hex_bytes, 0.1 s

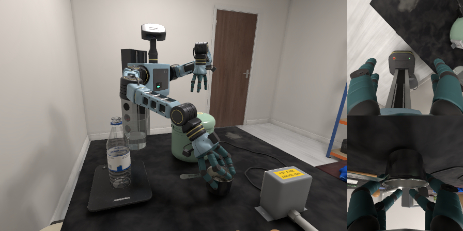R 155 309 452, 55 73 -41, 60 0 80, 71, tips 19 -43 131, 19 44 133, -19 16 132, -19 -14 131. L 151 125 1029, 0 100 0, -47 0 -89, 112, tips 19 66 131, 19 -66 131, -19 -66 131, -19 66 131. Camera 1124, 0 27 96, 100 -2 0

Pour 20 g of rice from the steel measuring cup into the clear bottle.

7EC7DE70A7CF85279B7FE8008008008008008008008147FC800800800800800800800800800000800800800800800800800800800800800800
